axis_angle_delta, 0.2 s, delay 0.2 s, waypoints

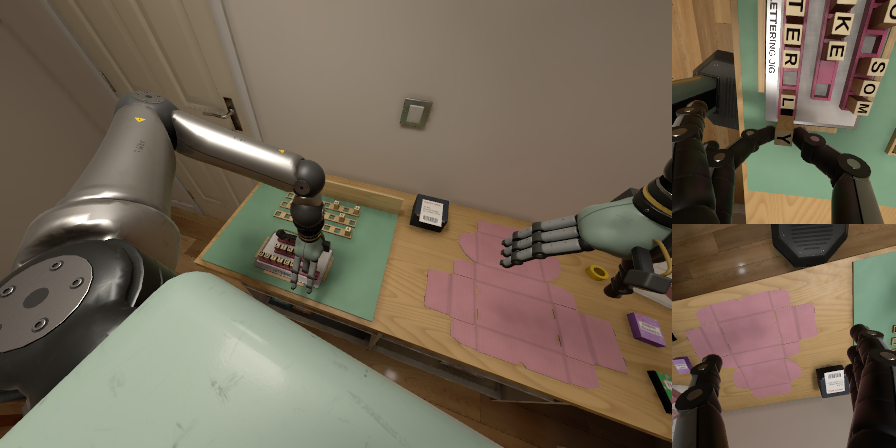R 436 -212 375, 0 0 -100, 0 100 0, 126, tips 0 -75 145, 23 74 147, 0 74 147, -23 74 147. L 363 244 101, -7 0 -100, 99 14 -7, 13, tips 0 16 144, 23 -82 144, 0 -14 146, -23 -77 145. Base. Head 28 53. Camera 120 35 713, 53 28 -80, 47 -88 0

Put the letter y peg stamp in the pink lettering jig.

right position: 0.0 0.0 0.0; rotation: 0.21 -0.98 0.04 0.1
left position: 0.0 0.0 -3.6; gripper: 0.1; thumb: 0.0 -0.6 -0.2; index: 0.0 0.0 0.0; middle: 0.0 0.9 -0.3; ring: 0.0 0.0 0.0
base: -0.1 0.1 0.0
head: -0.4 -0.1
